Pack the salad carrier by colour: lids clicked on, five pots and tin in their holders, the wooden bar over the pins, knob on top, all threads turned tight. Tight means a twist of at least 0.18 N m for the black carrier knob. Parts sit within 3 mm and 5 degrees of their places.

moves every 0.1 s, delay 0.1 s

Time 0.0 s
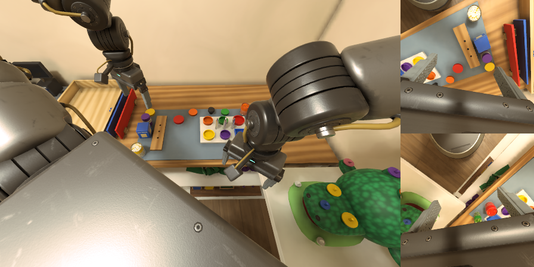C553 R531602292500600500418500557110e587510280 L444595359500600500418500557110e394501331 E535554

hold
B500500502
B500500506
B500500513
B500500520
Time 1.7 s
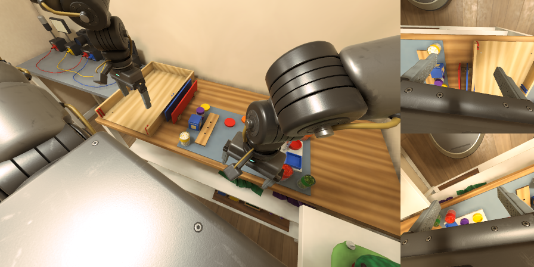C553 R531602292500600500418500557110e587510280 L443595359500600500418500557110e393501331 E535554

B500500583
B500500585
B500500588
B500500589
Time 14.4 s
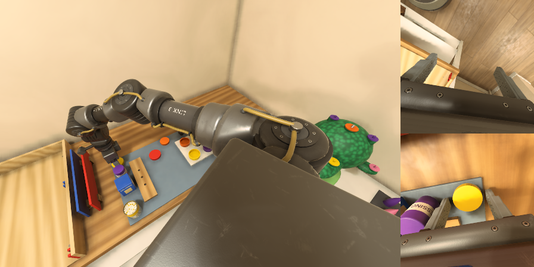C547 R401661349500600500441500581068e457565339 L374597176500600500441500419110e400502126 E446548

hold
R500500500500500500473
hold
hold
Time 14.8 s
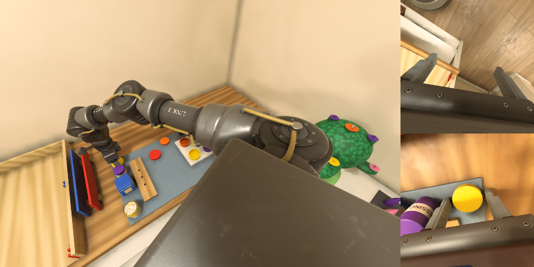C547 R401662349500600500441500581059e456566339 L374597176500600500441500419110e400502126 E446548

hold
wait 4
R500493500
R500485500
R500470500
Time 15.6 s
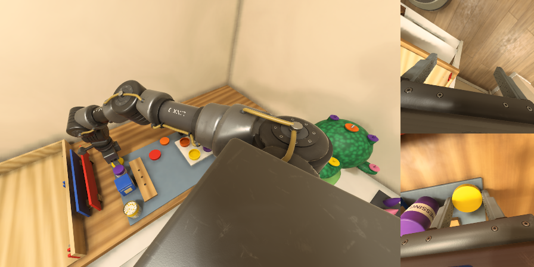C547 R401661349500600500441500581054e457565339 L374597176500600500441500419110e400502126 E446548

R502459499
R506452493500503500500
R513456483500508500500
R520469471500513500500e517472520
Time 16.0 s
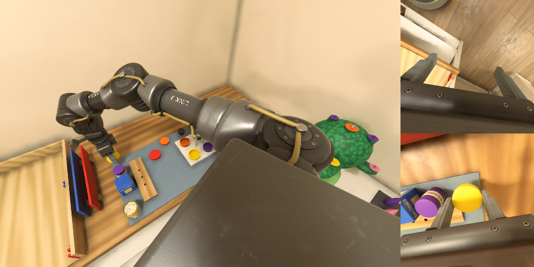C547 R402647348500600500442500581054e459554344 L374597176500600500441500419110e400502126 E446548

R526483462500517500500e515479516
R530495456499519499500e511486511
R530499455499520499500e507491507
R530503455499520499500
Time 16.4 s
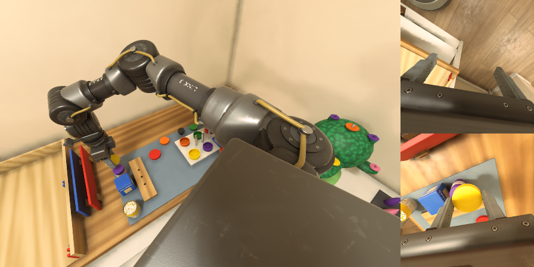C548 R410637337499600501457499590054e465545351 L374596176500600500441500419110e400502126 E446548

R530503456499520500500e502499502
R530503456499520500500e497497496
R530502456500519500500
R530503455500519499500
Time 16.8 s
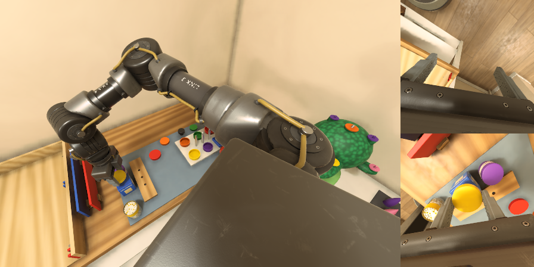C548 R423639317499600500486500599054e466544352 L373597176500600500441500419110e400502126 E446548

R529504457499519499500
R525506462499517499500e487501484
R521508469500514500500e487496485
R514509480500510500500e490498488
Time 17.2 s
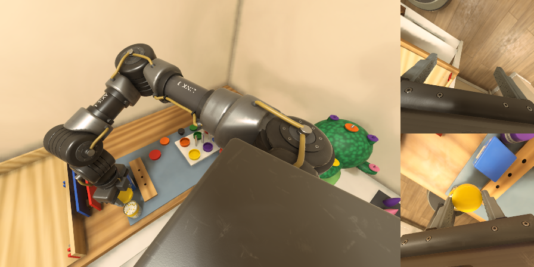C547 R433640302500600500509500600054e462546348 L374597176500600500441500419110e400502126 E446548

R508509488e495506495
R503507496
hold
hold
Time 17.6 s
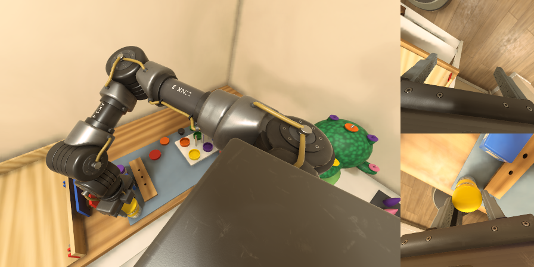C547 R438644295500600500520500598054e459547344 L374597176500600500441500419110e400502126 E446548

hold
R500500500500501500500
hold
hold
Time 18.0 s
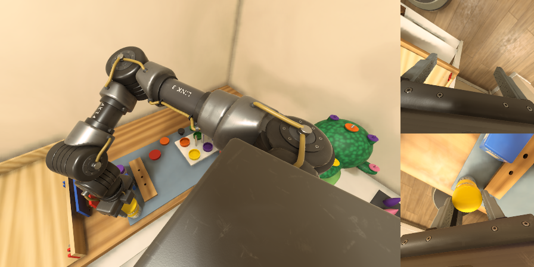C547 R438644295500600500520500598054e459547344 L374597176500600500441500419110e400502126 E446548

R500502500
R500503499
R500505499
R500506499
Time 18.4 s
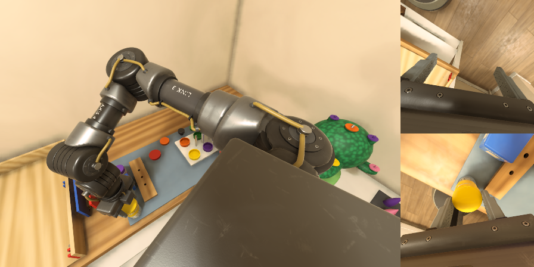C547 R438644295500600500521500598054e459548344 L374597176500600500441500419110e400502126 E446548

R500507500
R500506500
R500506500
R501506500
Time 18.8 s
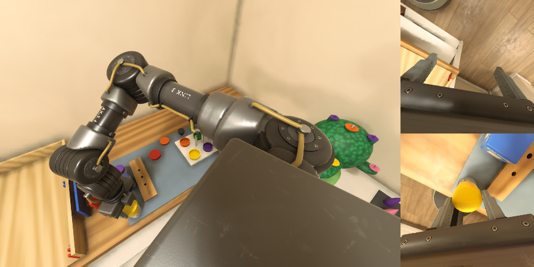C547 R438647294500600500521500598054e459549344 L374597176500600500441500419110e400502126 E446548

hold
R500501500
hold
hold
R500504500
